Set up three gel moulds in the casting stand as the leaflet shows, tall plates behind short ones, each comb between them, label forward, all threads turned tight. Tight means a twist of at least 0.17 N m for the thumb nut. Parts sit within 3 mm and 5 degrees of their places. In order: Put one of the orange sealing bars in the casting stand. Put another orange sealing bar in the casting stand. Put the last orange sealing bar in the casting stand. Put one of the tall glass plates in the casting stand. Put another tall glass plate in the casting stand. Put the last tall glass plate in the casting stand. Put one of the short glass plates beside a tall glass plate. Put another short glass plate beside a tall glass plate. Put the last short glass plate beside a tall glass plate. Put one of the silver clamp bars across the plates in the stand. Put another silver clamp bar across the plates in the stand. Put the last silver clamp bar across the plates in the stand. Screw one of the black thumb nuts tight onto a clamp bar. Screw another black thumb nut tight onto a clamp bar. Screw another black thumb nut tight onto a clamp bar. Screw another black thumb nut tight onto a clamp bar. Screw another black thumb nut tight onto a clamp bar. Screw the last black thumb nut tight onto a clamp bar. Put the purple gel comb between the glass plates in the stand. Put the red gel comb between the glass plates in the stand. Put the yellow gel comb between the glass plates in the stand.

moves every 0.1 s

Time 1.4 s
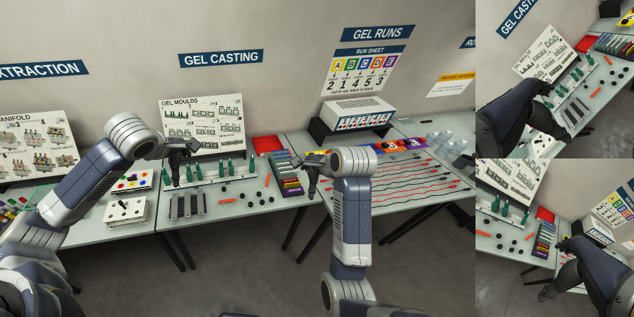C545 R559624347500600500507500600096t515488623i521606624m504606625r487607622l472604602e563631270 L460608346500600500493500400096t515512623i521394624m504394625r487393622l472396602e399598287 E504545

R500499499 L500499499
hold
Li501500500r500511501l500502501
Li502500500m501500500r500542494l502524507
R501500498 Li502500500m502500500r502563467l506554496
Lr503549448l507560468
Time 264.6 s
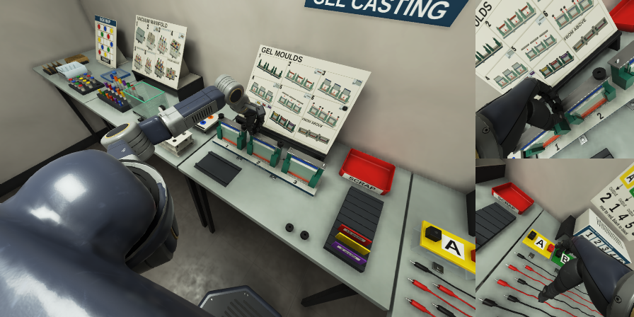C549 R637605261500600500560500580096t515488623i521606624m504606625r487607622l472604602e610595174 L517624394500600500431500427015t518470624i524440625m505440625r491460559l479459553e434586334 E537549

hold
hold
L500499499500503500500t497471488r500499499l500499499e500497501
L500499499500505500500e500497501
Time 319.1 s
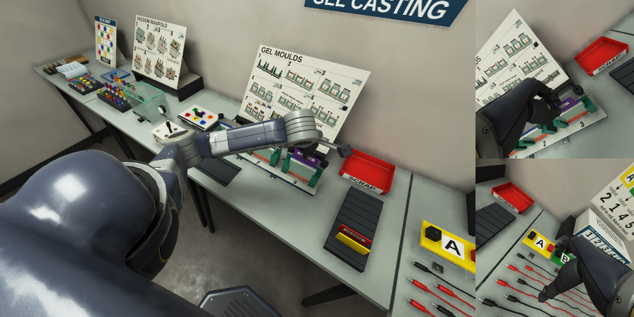C549 R637605261500600500560500580096t515488623i521606624m504606625r487607622l472604602e610595174 L558618355506599508441510420000t515460624i523446626m506446625r490458556l478459551e465595339 E537549

L499500499
hold
hold
hold
L499500499
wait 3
L499500500501500499500
L500502501501499498500
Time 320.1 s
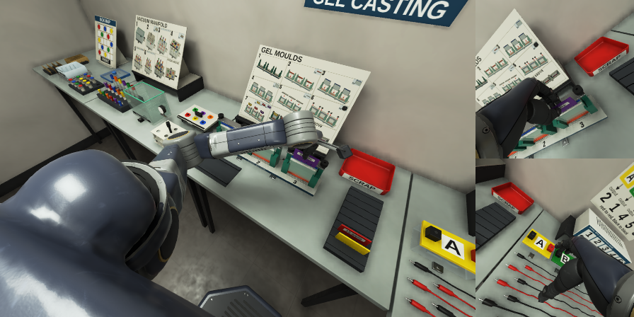C549 R637605261500600500560500580096t515488623i521606624m504606625r487607622l472604602e610595174 L559618355507599509442511420000t515460624i523446626m506446625r490458556l478459551e465595339 E537549

L500504501501499497500
L500504502
L501503503501500499500
L501503503
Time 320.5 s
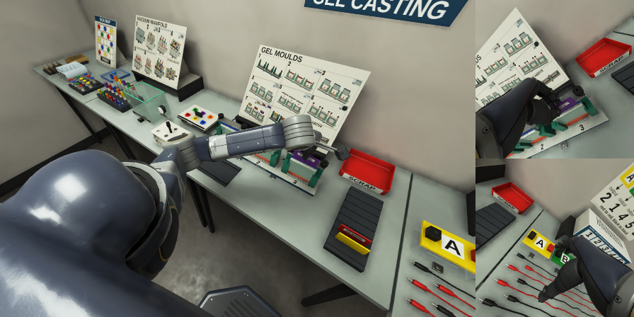C549 R637605261500600500560500580096t515488623i521606624m504606625r487607622l472604602e610595174 L559620356509599510443514419000t515460624i523446626m506446625r490458556l478459551e464597338 E537549

L501503501t501487496m500506498r500499500l500499500
L500504500
L499504500499500500500
L499504501497500502500
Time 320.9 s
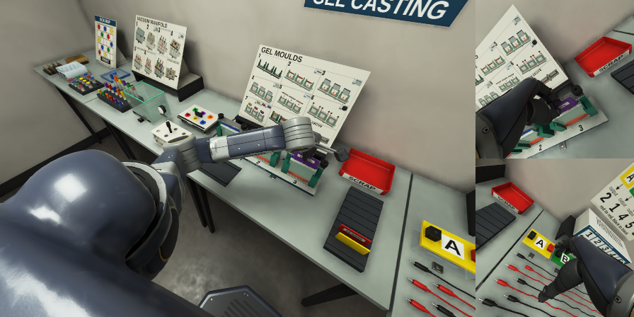C549 R637605261500600500560500580096t515488623i521606624m504606625r487607622l472604602e610595174 L560622356509599509442512419000t515460624i523446626m506446625r490457556l478458551e465598337 E537549

L499504501496500503500
L500504501496500503500
L500504501496500503500
L499503500497500502500
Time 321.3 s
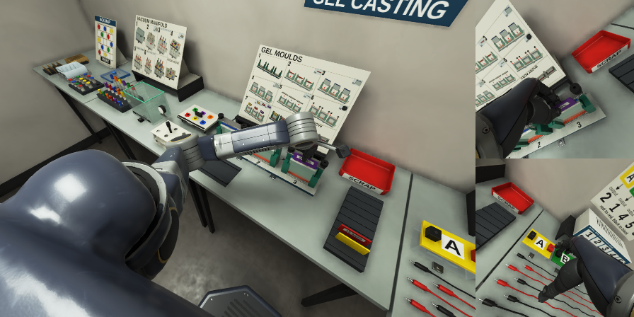C549 R637605261500600500560500580096t515488623i521606624m504606625r487607622l472604602e610595174 L560624357504600503442505419000t515460624i523446626m506445625r490457556l478458551e467597338 E537549

L499502500
L499502499
hold
hold
L499500500
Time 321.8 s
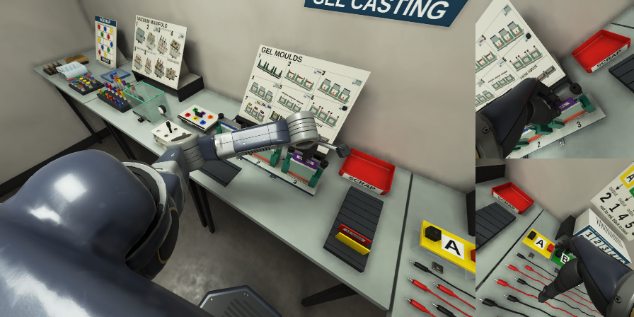C549 R637605261500600500560500580096t515488623i521606624m504606625r487607622l472604602e610595174 L560624357504600502442504419000t515460624i523446625m506446625r490457556l478458551e467597338 E537549

hold
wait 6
Lt501491497i499505498m500504498
Lt500497499i500502499m500501499
L499501499t500501500i500499500m500499500
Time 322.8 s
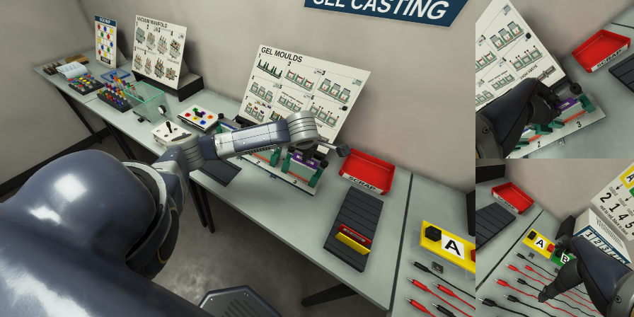C549 R637605261500600500560500580096t515488623i521606624m504606625r487607622l472604602e610595174 L560624357504600502442504419000t515460624i524446625m507445625r490457556l478458551e467597338 E537549

Lt500502500i500498500m500498500
L499501499t500503500i500496500m500496500
Lt500504500i500495500m500495500
Lt500506500i500492501m500492501r500502504l500500503
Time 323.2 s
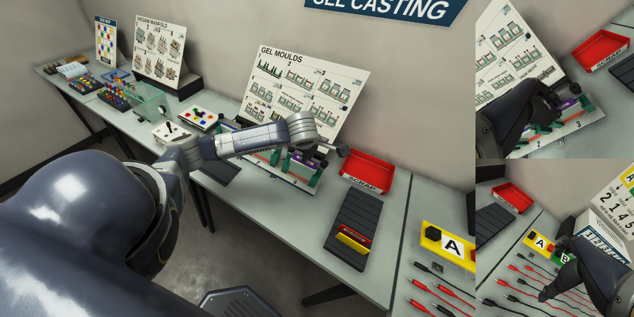C549 R637605261500600500560500580096t515488623i521606624m504606625r487607622l472604602e610595174 L560624357504600502442504419006t514464625i523444625m506442625r490457556l478458551e467597338 E537549

Li500492501m500493501r500501504l501502505
Lt501502500i500493501m500494501r500501507l501503506
Li501495500r500501505l500501503
Li501496500r500501505l500500502
